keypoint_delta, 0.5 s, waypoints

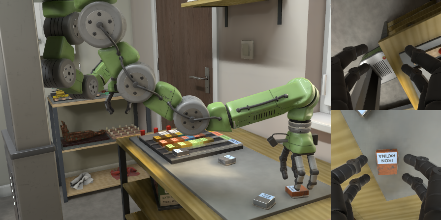R 363 439 920, 0 100 0, -11 0 99, 57, tips 19 -37 146, 18 37 146, -18 37 147, -18 -37 147. L -236 366 1598, 0 100 0, 100 0 -5, 58, tips 18 38 147, 18 -37 147, -18 -37 147, -18 36 147. Base. Camera 498, -1 23 97, 100 4 0

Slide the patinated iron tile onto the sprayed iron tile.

R502516503499501510499501488t500505500i500495500m500495500r500505500 L500500500505500500496500500t500500500i500500500m500500500r500500500 B500500500
